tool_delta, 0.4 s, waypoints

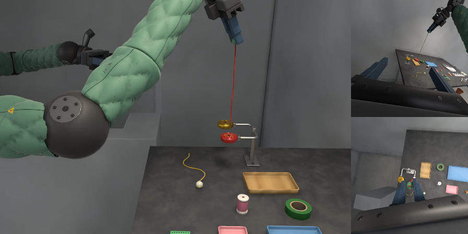R 161 137 892, 42 89 15, 32 1 -95, 19. L -203 261 1165, 93 7 -35, -35 -10 -93, 110. Camera 1358, 0 38 93, 100 0 0

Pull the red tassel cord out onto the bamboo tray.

R522585520498497503481 L500500500500500500500
